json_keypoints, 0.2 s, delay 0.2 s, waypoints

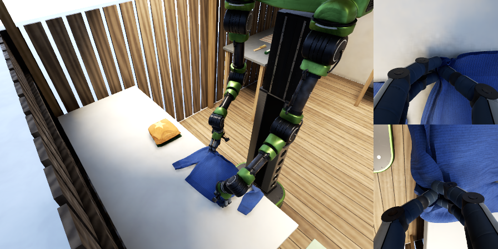R 306 -132 25, 37 7 -93, 91 17 37, 0, tips 0 -5 145, 12 3 148, -12 6 147. L 522 170 17, 4 2 -100, 6 -100 -1, 0, tips 0 13 144, 12 -1 147, -12 -2 145. Base. Camera 1004 590 1134, -43 -62 -66, -79 61 -5
{"right": {"points": [261.8, -140.7, 136.3, 296.8, -133.7, 21.3, 315.1, -130.4, 28.8], "thumb": [0.0, -4.6, 144.5], "index": [11.5, 2.6, 147.7], "middle": [-11.5, 6.5, 147.3]}, "left": {"points": [518.0, 167.8, 137.1, 523.0, 159.8, 17.0, 521.8, 179.8, 17.3], "thumb": [0.0, 12.9, 144.1], "index": [11.5, -1.0, 146.7], "middle": [-11.5, -1.5, 145.4]}, "base": [0.0, 0.0, 0.000]}

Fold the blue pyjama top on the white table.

{"right": {"points": [262.1, -140.3, 136.6, 292.0, -134.3, 19.6, 319.2, -129.4, 30.6], "thumb": [0.0, -19.6, 144.5], "index": [11.5, 19.6, 146.7], "middle": [-11.5, 21.5, 146.3]}, "left": {"points": [517.2, 168.0, 134.6, 521.9, 160.3, 14.5, 520.6, 180.3, 14.9], "thumb": [0.0, -8.9, 133.2], "index": [11.5, 18.4, 135.4], "middle": [-11.5, 14.2, 136.3]}}
